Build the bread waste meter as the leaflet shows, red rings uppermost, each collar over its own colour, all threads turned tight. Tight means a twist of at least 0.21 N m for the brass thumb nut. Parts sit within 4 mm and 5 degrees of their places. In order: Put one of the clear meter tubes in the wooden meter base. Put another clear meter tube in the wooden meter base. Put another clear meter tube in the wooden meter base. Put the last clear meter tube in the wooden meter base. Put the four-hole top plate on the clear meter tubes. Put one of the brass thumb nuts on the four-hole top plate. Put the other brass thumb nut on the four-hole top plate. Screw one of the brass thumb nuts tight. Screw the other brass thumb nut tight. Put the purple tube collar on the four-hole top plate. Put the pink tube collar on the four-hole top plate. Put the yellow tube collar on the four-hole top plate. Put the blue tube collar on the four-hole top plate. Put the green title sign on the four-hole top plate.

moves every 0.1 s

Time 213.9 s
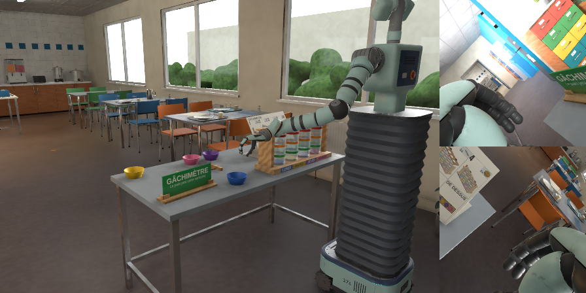C515 R713568816500600500435500576026t513521604i518559605m503559605e801509787 L528609618457588479579548537026t513480604i518442605m503441605e630556607

hold
hold
hold
R500499499 L499500500
hold
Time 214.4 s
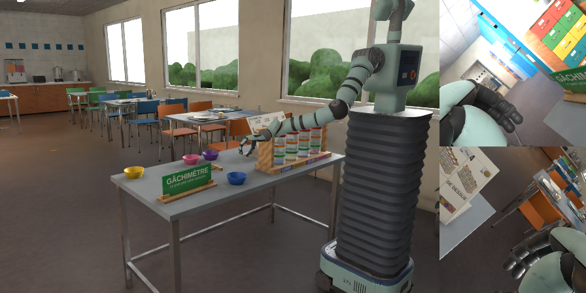C515 R713568816500600500435500576026t513521604i518559605m503559605e801509787 L528609618456588480579548537026t513480604i518442605m503441605e630556607

R500499500 L499499500
R500499500 L500498500
hold
hold
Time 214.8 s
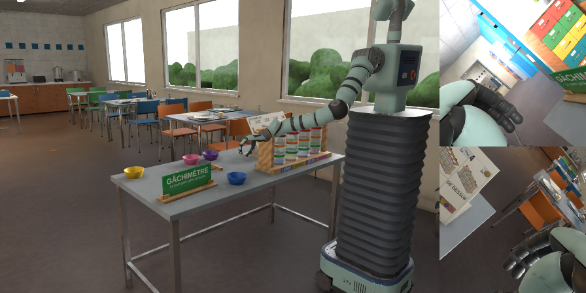C515 R713568816500600500435500576026t513521604i518559605m503559605e801509787 L528609618457588480579548537026t513480604i518442605m503441605e630556607

B499501498
B497505493
B493510486
B489515478
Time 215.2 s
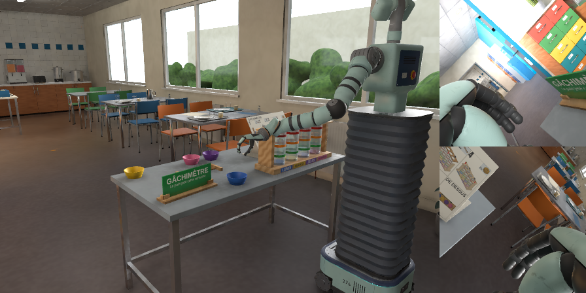C515 R716569813500600499437500578026t513521604i518559605m503559605e802509783 L525608621456588481580548534026t513480604i518442605m503441605e627556607

B486521470
B483526462
B480530455
B478535449
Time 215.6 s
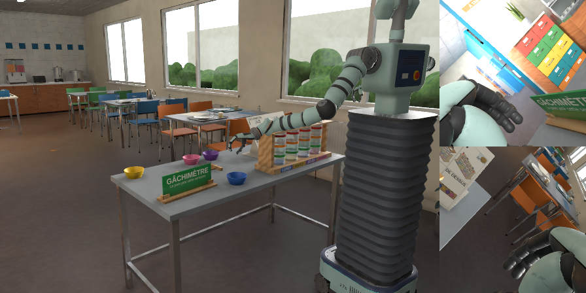C515 R729568797500600500447500585026t513521604i518559605m503559605e809509759 L514609630454588487584548524026t513480604i518442605m503441605e615556604

B475540444
B473543438
B471546433
B469550429
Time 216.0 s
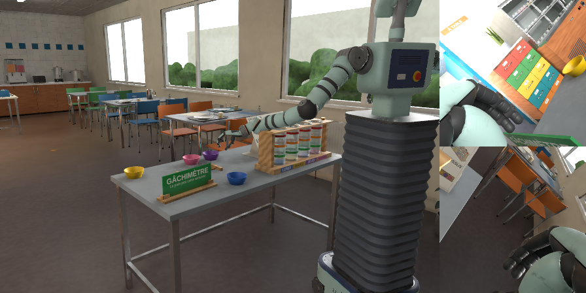C515 R743569770500600500465500594026t513521604i518559605m503559605e815509719 L501609650452588496587548507026t513480604i518442605m503441605e595556604

B468552426
B467554423
B466556420
B466557420
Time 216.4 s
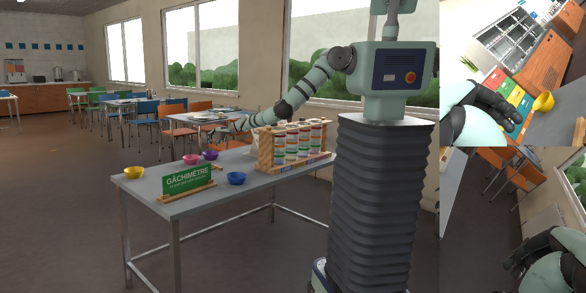C515 R754568734500600500489500599026t513521604i518559605m503559605e811509668 L489608675452588508586548486026t513480604i518442605m503441605e570556608

B465557419
B465556419
B466556420
B467555422
